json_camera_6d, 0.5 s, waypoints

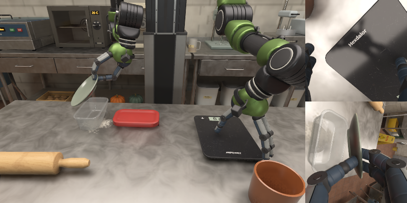R -192 -85 637, -71 70 1, -57 -58 -58, 0, tips 0 -4 143, 12 10 147, -12 9 147. L 251 109 517, -1 92 38, -60 -31 74, 126, tips 0 75 145, 12 -74 147, -12 -74 147. Camera 387, 0 -89 -46
{"right": {"position": [-0.192, -0.085, 0.637], "rotation": [0.401, 0.419, -0.815, -0.573, -0.579, -0.580], "gripper": 0.000, "thumb": [0.000, -0.004, 0.143], "index": [0.012, 0.010, 0.147], "middle": [-0.012, 0.009, 0.147]}, "left": {"position": [0.251, 0.109, 0.517], "rotation": [-0.801, 0.221, -0.557, -0.599, -0.311, 0.738], "gripper": 0.126, "thumb": [0.000, 0.075, 0.145], "index": [0.012, -0.074, 0.147], "middle": [-0.012, -0.074, 0.147]}}

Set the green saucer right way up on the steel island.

{"right": {"position": [-0.318, -0.110, 0.656], "rotation": [0.604, 0.366, -0.708, -0.497, -0.522, -0.693], "gripper": 0.000, "thumb": [0.000, 0.012, 0.135], "index": [0.012, -0.011, 0.137], "middle": [-0.012, -0.011, 0.137]}, "left": {"position": [0.251, 0.109, 0.517], "rotation": [-0.800, 0.220, -0.557, -0.599, -0.310, 0.738], "gripper": 0.126, "thumb": [0.000, 0.075, 0.145], "index": [0.012, -0.074, 0.147], "middle": [-0.012, -0.074, 0.147]}}
